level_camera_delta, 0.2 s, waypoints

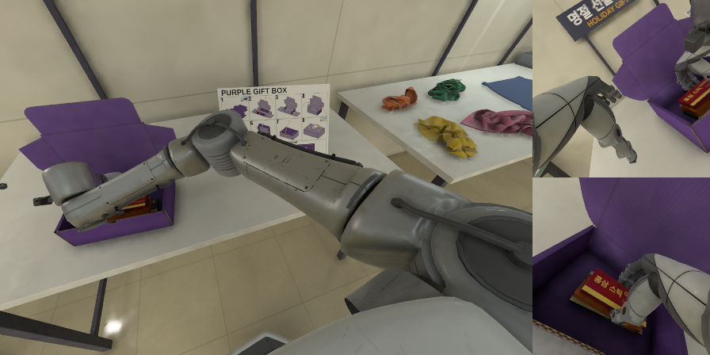R -453 532 400, 0 100 0, -26 0 97, 49, tips 13 16 134, 25 81 135, 7 82 135, -11 82 131. L -657 416 287, -1 87 50, 3 50 -87, 104, tips 9 11 133, 25 -113 135, 6 -113 136, -12 -113 132. Base. Head -27 46. Camera 1386, 0 72 69, 100 0 0

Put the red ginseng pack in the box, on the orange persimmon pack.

R500500500500500500503t500498500i500502500m500501500r500502500 L500500500t500500500i500500500m500500500r500500500 B500500500 E501500
